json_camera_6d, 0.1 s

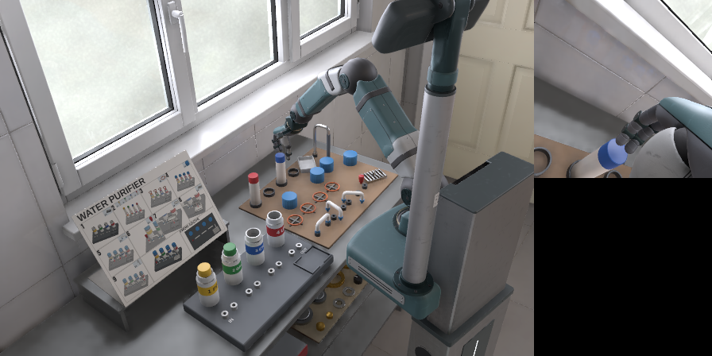R 59 -92 1866, 7 82 56, -50 -46 73, 50, tips 15 14 124, 21 79 125, 4 80 125. Base. Camera 1166, -6 -82 -57
{"arm": {"position": [0.059, -0.092, 1.866], "rotation": [-0.865, 0.329, -0.379, -0.497, -0.462, 0.734], "gripper": 0.050, "thumb": [0.015, 0.014, 0.124], "index": [0.021, 0.079, 0.125], "middle": [0.004, 0.080, 0.125]}, "base": [0.000, 0.000, 0.000]}

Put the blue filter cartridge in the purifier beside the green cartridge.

{"arm": {"position": [0.049, -0.108, 1.890], "rotation": [-0.867, 0.328, -0.375, -0.495, -0.474, 0.728], "gripper": 0.050, "thumb": [0.015, 0.014, 0.124], "index": [0.021, 0.080, 0.125], "middle": [0.004, 0.081, 0.125]}, "base": [0.000, 0.000, 0.000]}
